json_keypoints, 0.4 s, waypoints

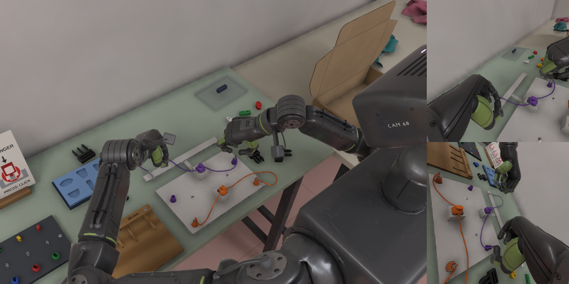R 440 -100 55, 12 -7 -99, 74 67 4, 6, tips 17 32 107, 18 62 108, 6 43 74, -10 40 66, -21 39 59. L 521 69 71, -18 -42 -89, -85 52 -7, 0, tips 17 -40 106, 19 -51 107, 7 -44 68, -10 -41 60, -22 -40 55. Base. Camera -49 461 901, 48 -47 -74, -63 -77 8
{"right": {"points": [425.5, -91.1, 173.4, 430.8, -108.6, 54.1, 450.2, -91.2, 55.2], "thumb": [17.3, 31.7, 106.6], "index": [18.1, 62.3, 107.6], "middle": [6.3, 43.2, 74.0], "ring": [-9.8, 40.0, 65.9], "little": [-21.3, 38.8, 59.2]}, "left": {"points": [542.9, 118.8, 177.4, 512.5, 73.7, 70.0, 529.5, 63.4, 71.4], "thumb": [17.3, -39.7, 105.8], "index": [19.2, -51.3, 107.2], "middle": [6.5, -43.8, 67.8], "ring": [-9.9, -41.5, 59.9], "little": [-21.8, -39.9, 54.6]}, "base": [0.0, 0.0, 0.000]}

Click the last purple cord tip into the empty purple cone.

{"right": {"points": [425.5, -90.7, 174.3, 431.0, -108.1, 55.0, 450.0, -91.0, 56.2], "thumb": [17.4, 31.2, 106.0], "index": [18.1, 62.1, 107.4], "middle": [6.3, 43.3, 74.2], "ring": [-9.8, 40.0, 66.5], "little": [-20.7, 38.9, 58.7]}, "left": {"points": [567.3, 118.9, 178.1, 553.1, 110.3, 58.9, 564.8, 94.1, 60.3], "thumb": [17.7, -41.3, 105.0], "index": [19.4, -49.4, 106.1], "middle": [6.5, -43.9, 68.1], "ring": [-10.0, -41.5, 59.9], "little": [-21.5, -39.9, 54.7]}, "base": [0.0, 0.2, 0.000]}
